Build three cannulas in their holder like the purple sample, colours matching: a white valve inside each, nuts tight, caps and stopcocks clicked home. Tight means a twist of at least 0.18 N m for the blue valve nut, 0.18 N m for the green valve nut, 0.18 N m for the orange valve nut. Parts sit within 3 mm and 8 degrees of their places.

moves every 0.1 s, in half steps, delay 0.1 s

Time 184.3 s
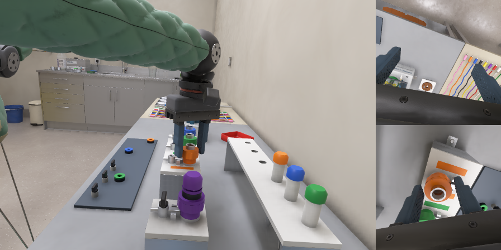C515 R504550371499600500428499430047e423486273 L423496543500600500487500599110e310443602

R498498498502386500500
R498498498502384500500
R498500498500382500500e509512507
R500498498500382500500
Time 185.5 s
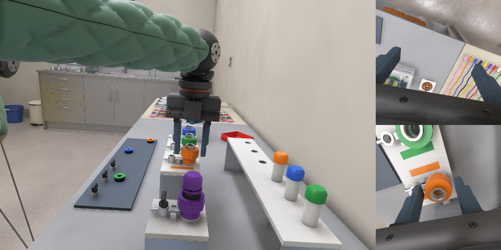C515 R504550371500600500599500513047e424491272 L423496543500600500487500599110e311443602

R498498498500384500500
R498498498500384500500e509512507
R498498500500384500500
R498496500502382500500e509506509
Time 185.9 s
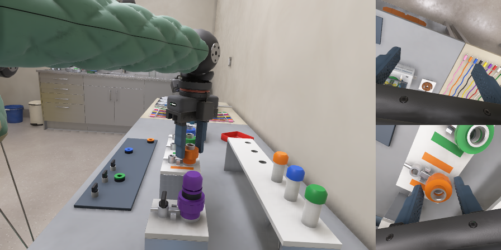C515 R504550371500600500557500582047e424493272 L423496543500600500487500599110e311443602

R498498500500382500500
R498496498500384500500
R498496498500384500500e509510507
R498498498500386500500
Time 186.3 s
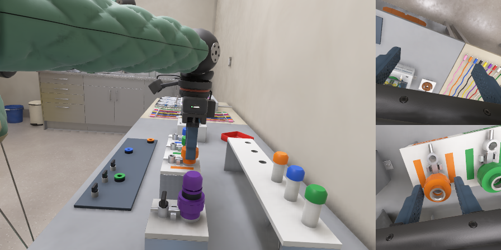C515 R504550371500600500477500597047e424495272 L423496543500600500487500599110e310443601

R498498498500392500500e509504509
R498498498500430500500
hold
R498498498500496500500
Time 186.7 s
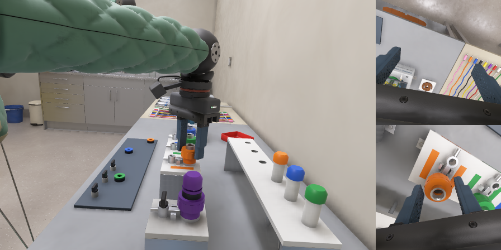C515 R504550371500600500432500573047e424495272 L423496543500600500487500599110e310443601

hold
hold
R498496500500500500460
R498496500500500500460
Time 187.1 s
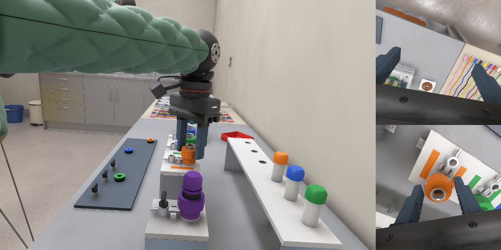C515 R504550371500600500431500573041e424495272 L423496543500600500487500599110e310443601

R498498498500500500460
R498498498502500500490
R498498498502508500490
R498498498500544500490
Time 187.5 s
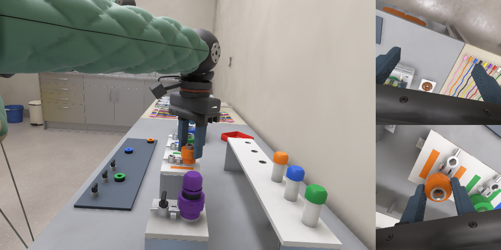C515 R504550371500600501432499573038e424495272 L423496543500600500487500599110e310443601

R498498498498584500500
R498498500500606500500e507496507
R498498500500608500500
R498498500500610500500
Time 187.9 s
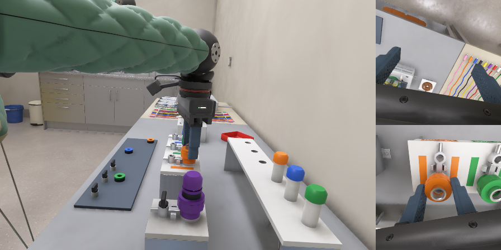C515 R504550371500600500494500600038e424494272 L423496543500600500487500599110e311443602

R498498500500612500500e509496511
R498498500500612498500
R498498498500604500500
R498498498500578500500e507498507
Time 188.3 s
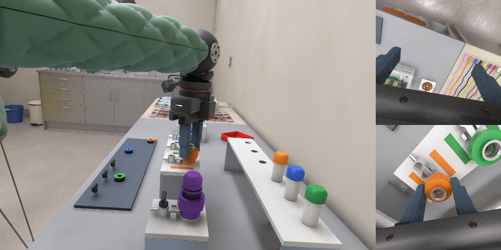C515 R504550371500600500566500575038e424493272 L423496543500600500487500599110e311443601

R498498498500548500500
R498498500500532500500
R498498500500530500500
R498498500500528500500
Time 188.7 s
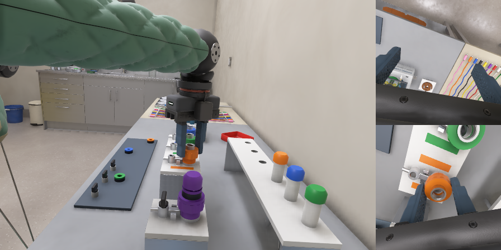C515 R504550371500600500585501553038e424492272 L423496543500600500487500599110e311443602

R498498500500528500500
R498498498502530500500
R498498498502530500500
R498498500500528500500e507498507
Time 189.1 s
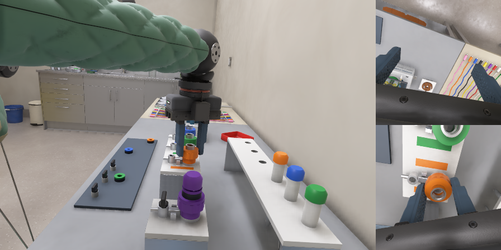C515 R504550370500600500593500536038e424492272 L423496543500600500487500599110e311443602

R498498502500528500500
R498498500500500500500
hold
hold
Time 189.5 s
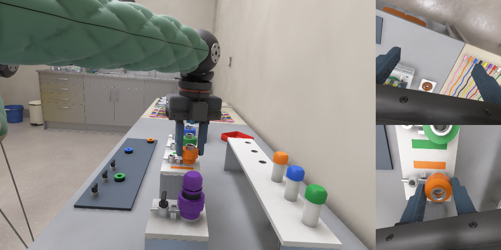C515 R504550370500600500596500529038e424492272 L423496543500600500487500599110e311443602

hold
hold
R498498498500510500500
R498498498500520500500
R498498498500518500500
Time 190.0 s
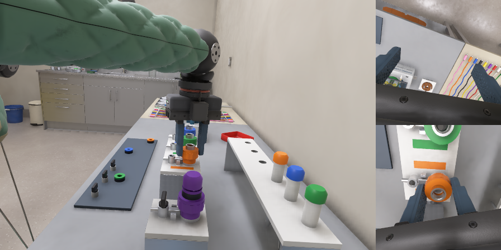C515 R504550370500600500597500525038e424492272 L423496543500600500487500599110e311443602

hold
hold
R498498498500502500510
R498498498500502500509
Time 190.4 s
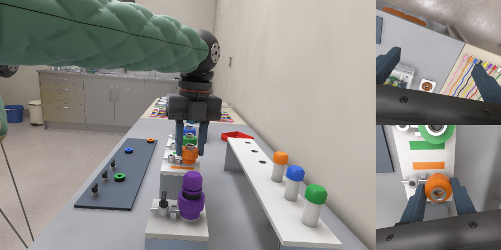C515 R503550370500600500598500521038e424492272 L423496543500600500487500599110e311443602

hold
hold
R498494498500500500500
R498478498500486500500
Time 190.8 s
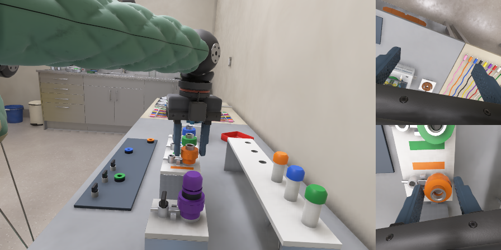C515 R503551370500600500598501520047e424492272 L423496543500600500487500599110e311443602

R498462500502470500500
R494454503502462500500
R486458505500462500500
R471472513500462500500
